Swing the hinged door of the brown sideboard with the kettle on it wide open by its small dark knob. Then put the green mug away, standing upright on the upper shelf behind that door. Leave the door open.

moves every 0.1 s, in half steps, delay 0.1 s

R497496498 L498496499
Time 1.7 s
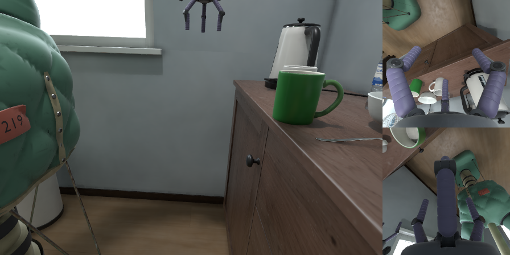C521 R516474341500600500494500400102e450381292 L509489440500600500506500600102e437381421

R491496480 L501506487499504494500
R479496451 L505522470494510487500
R466498416 L510542447489518476500
R455498388 L514554430484522469500
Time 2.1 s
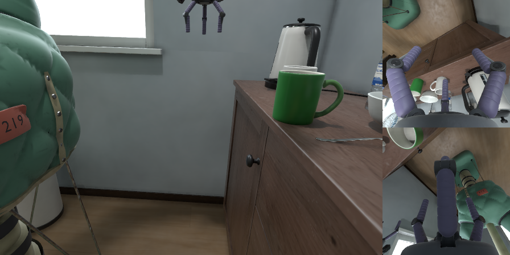C521 R514474337500600500494500400102e449380290 L510491438504600498509502600102e437381421

R450496375 L518564421481526464500
R447496368 L521568416479528463500
R448498369 L521568416482528462500
R451498373 L521568419486526463500
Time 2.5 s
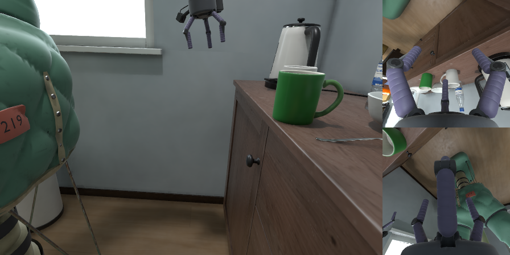C521 R507474317500600500494500400102e440376278 L514502425521597486525509596102e437382421

R450498375 L520570418495524463500
R448496374 L522576414508522465500
R447496371 L520580413522520469500
R447496371 L518576416535514475500
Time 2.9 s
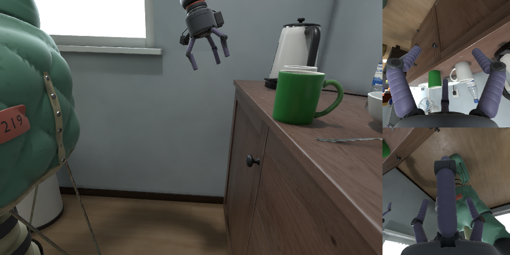C521 R499474297500600501494501400102e429373266 L518514411538590480540504592102e442387422

R449498372 L516570423541510481460e592536469
R450498375 L517568425547506485460
R454498380 L519568426550506489460
R461496399 L518570424551506490500
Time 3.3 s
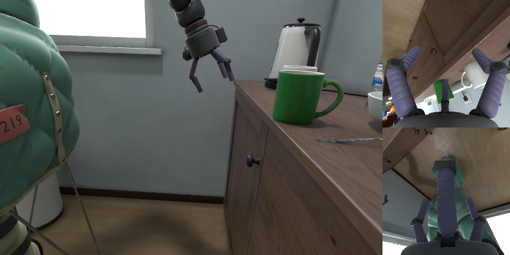C521 R492475276500600501494501400102e418372258 L521527399546589498544479587102e455394418

R468496420 L515570424552504493500
R481496452 L515570424552504493460
L515570424553504496473
L515570424553504496500
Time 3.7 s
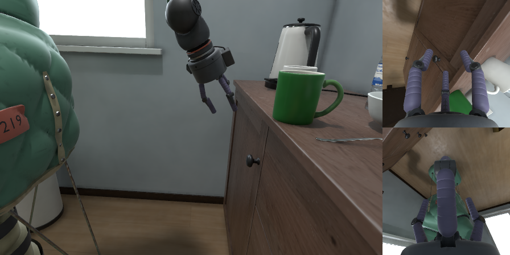C521 R487474264500600501494501400102e411371255 L525539387549584522545454576062e473405404

L516568423553504496500
L515568422551504495500
L516568423551504495500
L515566424551504495500
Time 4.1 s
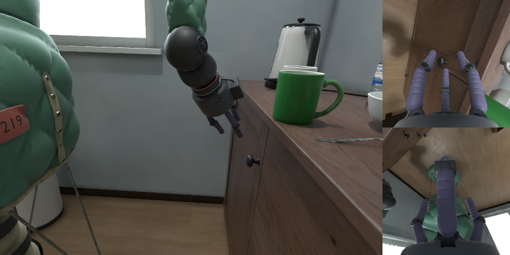C521 R487474263500600500494500400102e411371255 L528550375551574544546433559049e486422382

L515562429548504495500
L510550440538504496500
L506538457528504497500
L503522476518502497500
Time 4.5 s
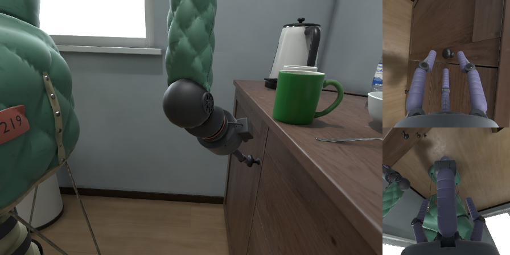C521 R487474263500600500494500400102e411371255 L531561363553560560546420539049e490441360

L503510488
L500502496
hold
hold
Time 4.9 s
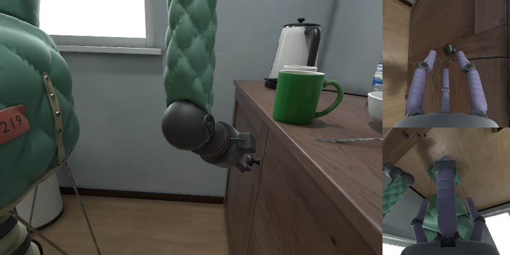C521 R487474263500600500494500400102e411371255 L531563361554555564546418533049e490448355

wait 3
R496496502 L498496503
R495494504 L498494503
hold
hold
R498496503
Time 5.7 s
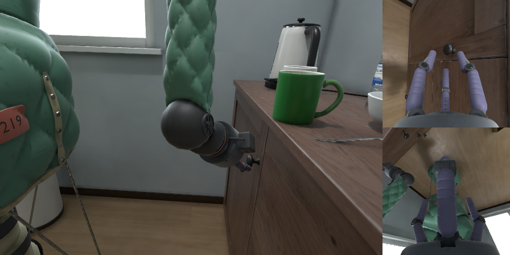C521 R487474263500600500494500400102e410371255 L531563361554555563545418534049e490448355

hold
hold
L514510516
L527524532
L540536545
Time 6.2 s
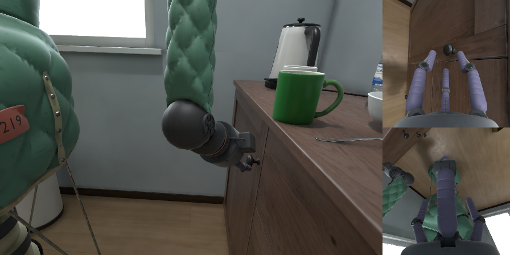C521 R487474263500600500494500400102e410371255 L531563361554555563545418534049e490448355

L545540548
L538534541
L530524531
L519512519
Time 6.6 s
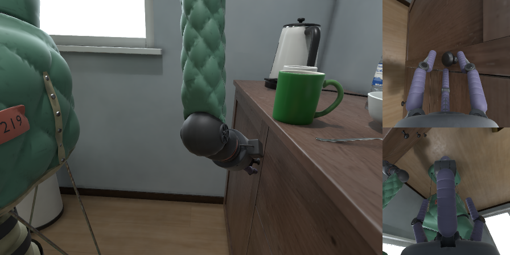C521 R487474264500600500494500400102e410371255 L539570369554556564546418534049e492455362

hold
hold
L502498504500500500460
L503498502500500500490
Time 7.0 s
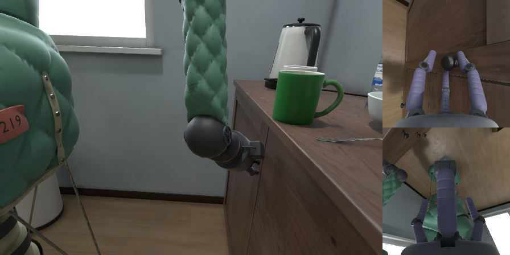C521 R487474263500600500494500400102e410371255 L540571371554556563546418534049e493457364

L503498502500500500460
L503498502498500499490
L503498502498500499460
L501498503500500500461
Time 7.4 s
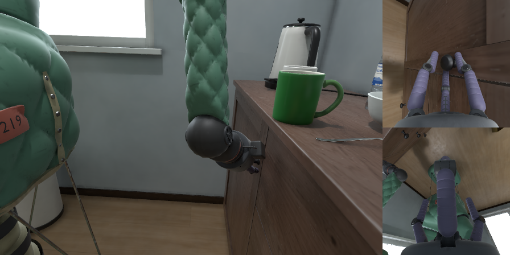C521 R487474263500600500494500400102e410371255 L541571371554556563546418534039e493457364

hold
hold
L499498502
hold
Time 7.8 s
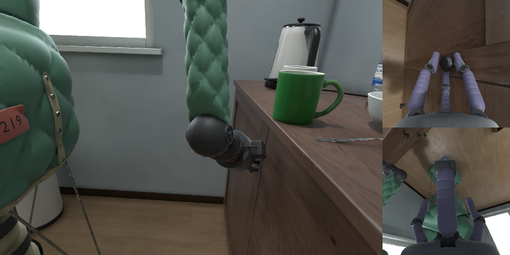C521 R487474264500600500494500400102e410371255 L541571371554556563546418534034e493457364

L482500503500504500500
L455500507500512500500
L419500515500520500500
L388500523500526500500
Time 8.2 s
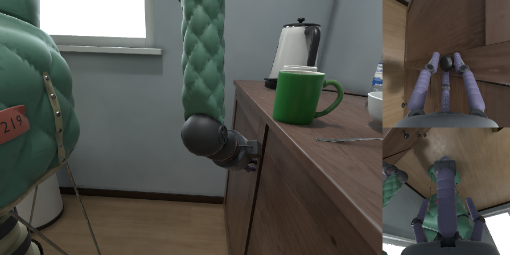C521 R487474263500600500494500400102e410371255 L538571371556555562546417532034e492456364

L362500533500530500500
L355500540502532501500
L357500548502532501500
L363500554502532501500
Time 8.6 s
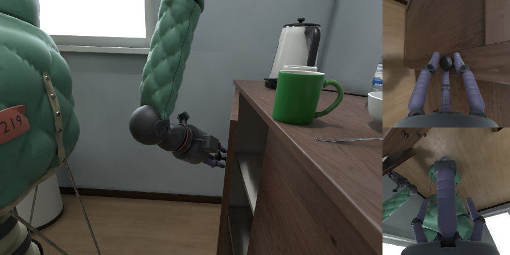C521 R487474264500600500494500400102e410371255 L517571376566555551551417524034e491455372

L372500558500530500500
L380500561500528500500
L389502562500526500500
L399502561500524500500
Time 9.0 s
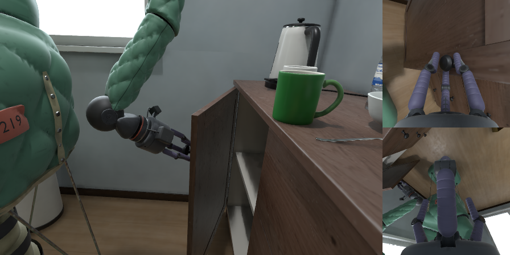C521 R487474263500600500494500400102e410371255 L496571384574555539554417515033e487463392

L410502559501522503500
L417502559501520503500
L423502560500520500500
L425502561500520500500
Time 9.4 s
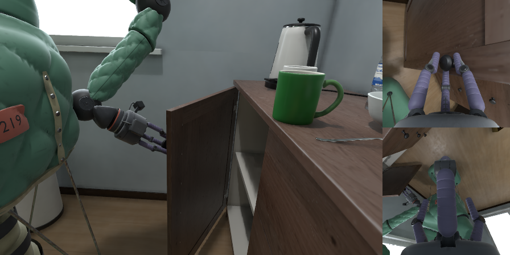C521 R487474264500600500494500400102e410371255 L481571393578556529556418507033e471474422

L426502564500520500500e318518661
L427502569500520500500
L425502576503522499500
L422500585503524499500
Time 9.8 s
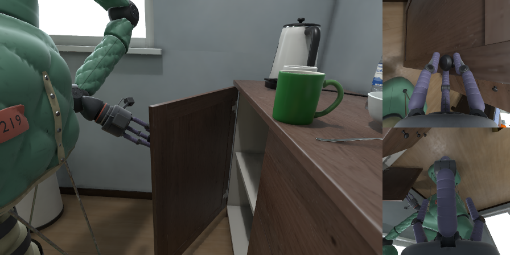C521 R487474264500600500494500400102e411371255 L469571403581556518557418501033e442477449

L416500598503526499500
L413500610506526499500
L412500619509524501500
L417502625513520501500
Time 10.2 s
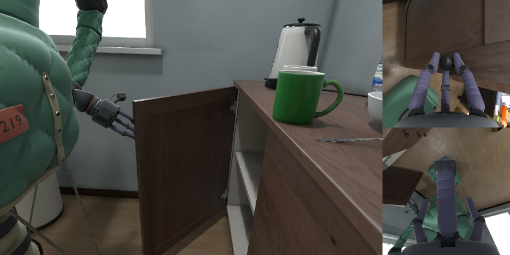C521 R487474264500600500494500400102e411371255 L455571417583555506556417492033e410468463

L422502628513518501500
L430502631513518501500
L437502635513518501500
L444502635513518501500
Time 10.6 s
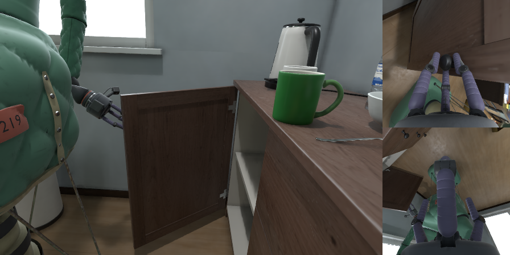C521 R487474264500600500494500400102e411371255 L442571437583556500555419480031e394455466

L449502638512518500500
L458502639510520499500
L463502643510520499500
L470502643510520499500
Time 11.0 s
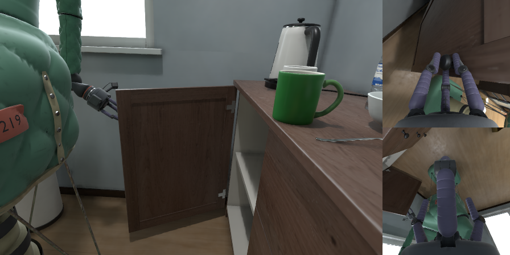C521 R487474264500600500494500400102e411371255 L433571460582557495553421469029e389450467

L477502642510520499500
L483502641508522498500
L490500638508522498500
L496500628506520499500
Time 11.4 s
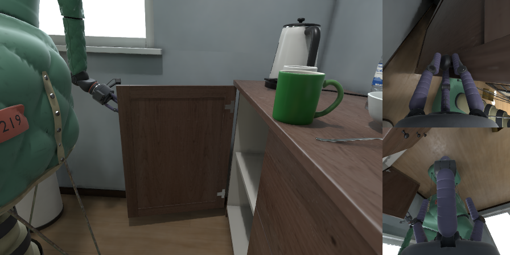C521 R487474264500600500494500400102e411371255 L428571483582556490548423458027e388451469

L500500612506516499500
L504500590504514500500
L506500568503510499500
L504500545502508501510
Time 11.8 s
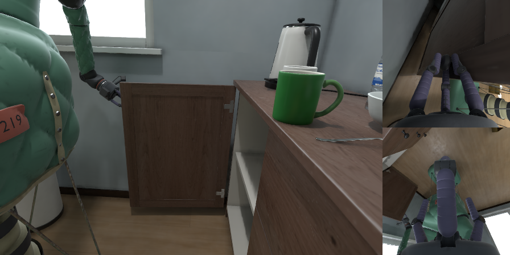C521 R487474264500600500494500400102e411371255 L427571501581556485543424451025e389459470

L504500524500504500506
hold
hold
hold
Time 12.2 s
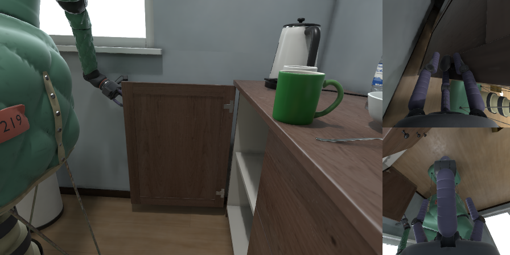C521 R487474264500600500494500400102e411371255 L428571506581557483542425450034e390463470

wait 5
L499496497
hold
hold
hold
L473480504500500500504
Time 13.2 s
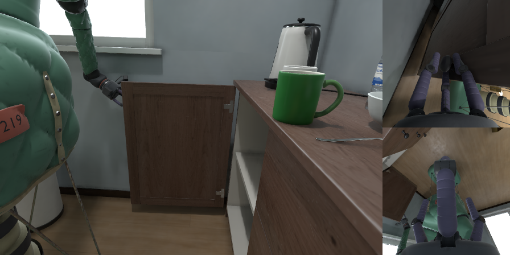C521 R487474264500600500494500400102e411371255 L428571506581557483542425450031e390463470

L445464508
L409452505
L391450492
L409448456
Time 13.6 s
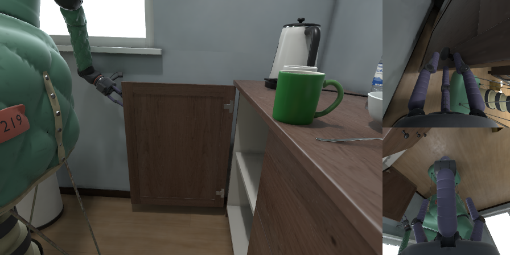C521 R487474264500600500494500400102e411371255 L419566507581557483543425450035e386460470

L444442421
L488440390
L516440375500502500500
L532442369
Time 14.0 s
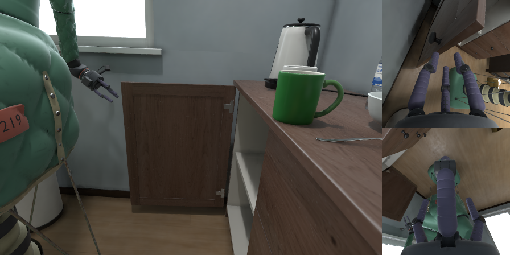C521 R487474264500600500494500400102e411371255 L410558495581557484543425450035e380448468

L539442368
L547442371500504504500
L557444375499506509500
L570444381500510514500e555402478
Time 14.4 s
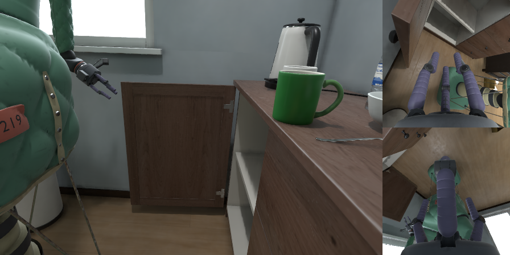C521 R487474264500600500494500400102e411371255 L417549474580558483543426449035e382432465

L577444388500514519500
L586444396501516524500
L590444401500516529500
L594446401500516529500
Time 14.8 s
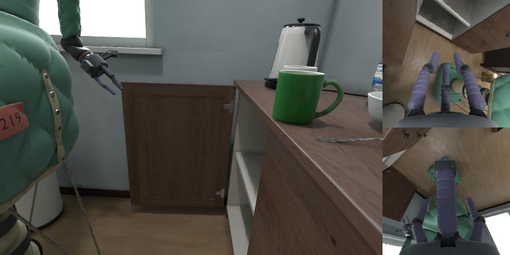C521 R487474264500600500494500400102e411370255 L430540457571567478548431446035e392416460

L593444403500516529500
L593446403503514525500
L594446406503512525500
L594448406505512522500
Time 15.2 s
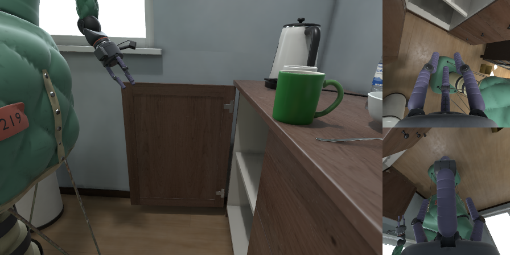C521 R487474264500600500494500400102e411370255 L446532441558577474554440441035e407400451

L594448406505510522540
L592450405507508519540e551440416
L593450403507506519540e544448414
L593452403509506515540
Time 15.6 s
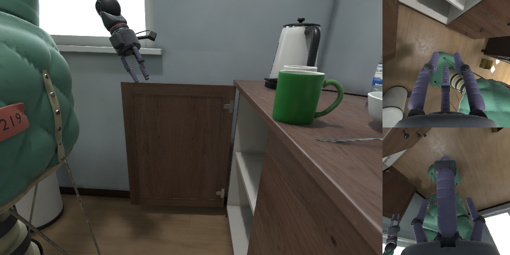C521 R487474264500600500494500400102e411371255 L460525428547584473558448437036e419388438

L595452404509504513540
L595452404511502509540
L595454404510500506527
L596454402511500505500
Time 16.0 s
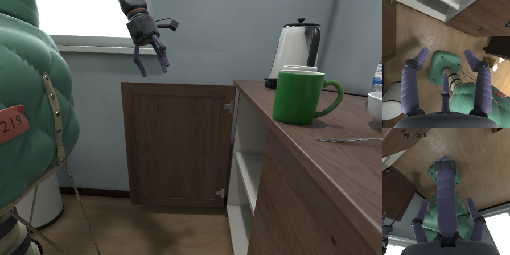C521 R487474264500600500494500400102e411371255 L478517411538590478561458433083e425381426

L598456404511500502500
L598458404511498498500
L598458404512496496500
L599458402514496493500
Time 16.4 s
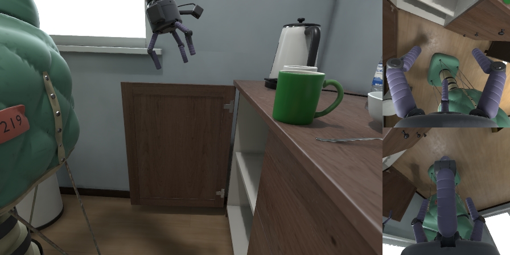C521 R487474264500600500494500400102e411371255 L494511395536592484562464430102e431378417

L599458402515496491500
L599460402516496486500
L599460402515496484500
L599462402516496482500
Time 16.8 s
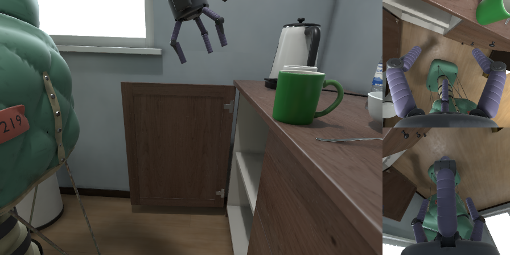C521 R487474264500600500494500400102e410371255 L511505379540591494562468429102e436380407

L600462400517496480500
L600464400519494479500
L600464400520494477500
L596468402520494477500
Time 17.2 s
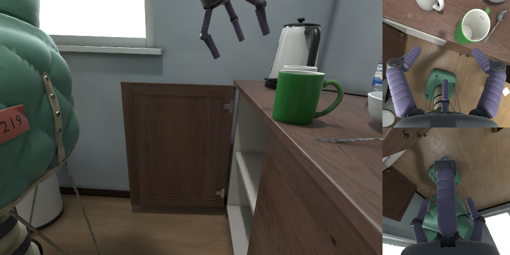C521 R487474264500600500494500400102e410371255 L527499363549587504561469427102e444384396

L589476410517496478500
L568500432514498483500
L544518457
L520524480504500493500
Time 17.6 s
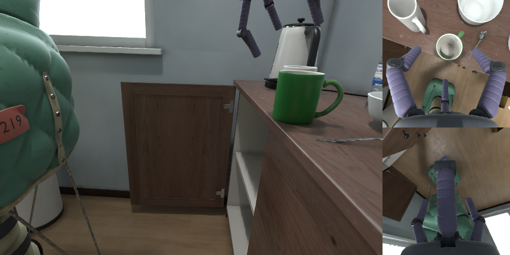C521 R487474263500600500494500400102e410371255 L541497349558580514560470426102e453389383

L508514495
hold
hold
hold
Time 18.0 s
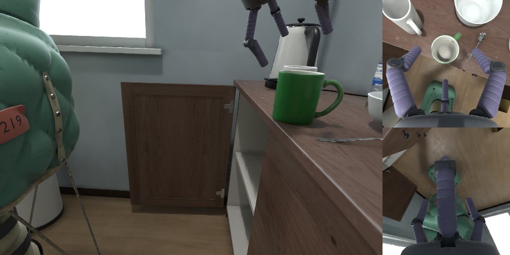C521 R487474264500600500494500400102e410371255 L543500348560579515559470425102e457393380

hold
hold
hold
L500498504
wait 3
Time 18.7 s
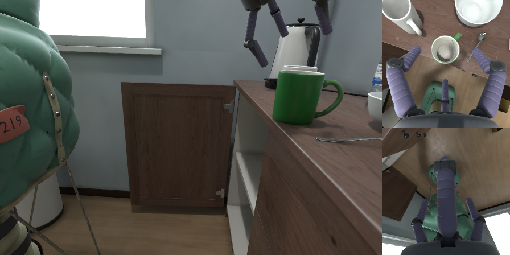C521 R487474264500600500494500400102e410371255 L543500348560579515559469425102e457393380

hold
L507524504
L518552509
L526578512
L528582511
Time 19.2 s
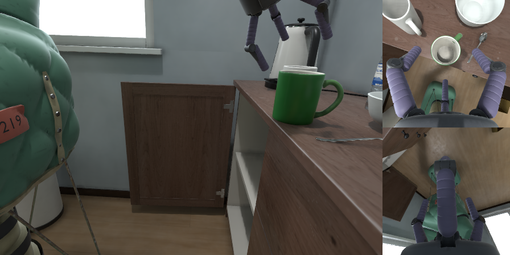C521 R487474264500600500494500400102e410371255 L545503349560579515559469425102e459395380

L524574511
L519562507
L515550507
L512540503
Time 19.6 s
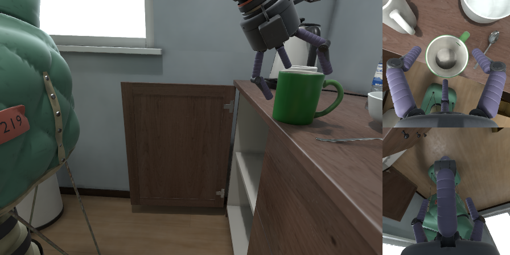C521 R487474264500600500494500400102e410371255 L549516350559579515559470425102e465404378

L508526503
hold
hold
L499496502500500500460
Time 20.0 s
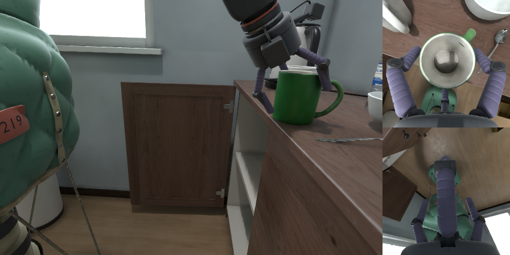C521 R487474264500600500494500400102e410371255 L551522351560579515559470425102e468409378

L499496502500500500460
L499498502500500500460
hold
L496498502500500500460
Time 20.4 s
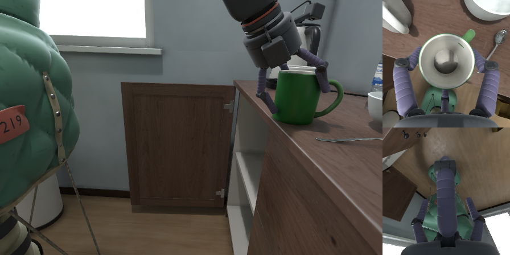C521 R487474264500600500494500400102e410371255 L551522351560579515559469425093e468409378

L496498502500500500490
L496498502500500500490
L496498502500500500490
hold
L499498502
hold
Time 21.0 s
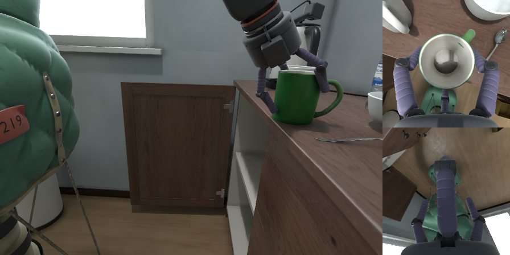C521 R487474264500600500494500400102e410371255 L551522351560579515559469425092e468409378

hold
hold
hold
L491472503
L479450510501498498500
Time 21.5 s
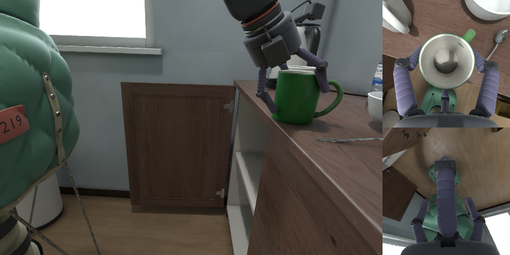C521 R487474264500600500494500400102e410371255 L551522351559579515559470425092e468408378

L454438527499494497500
L426448548501490498500e451446532
L403466566500488500500
L393480574500486500500
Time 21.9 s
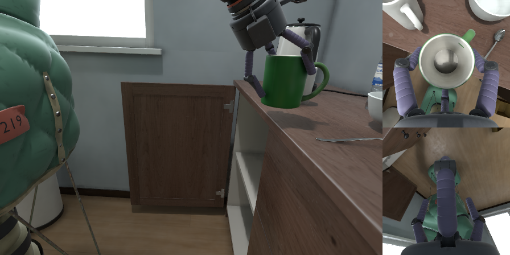C521 R487474264500600500494500400102e410371255 L545515354559579516561469427092e462402381

L390490579500484500500
L390500582500484500500
L404518586500484500500
L420540591500484500500
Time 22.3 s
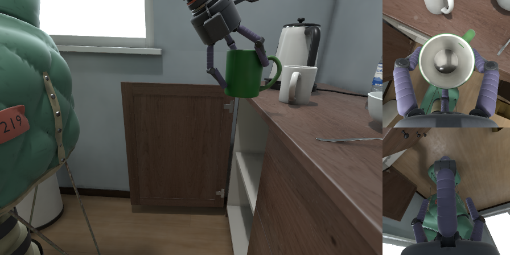C521 R487474264500600500494500400102e410371255 L526513368558579521567469432092e451396388

L445562589500484500500
L467574581500486500500
L484570566502490501500
L492554550500492500500
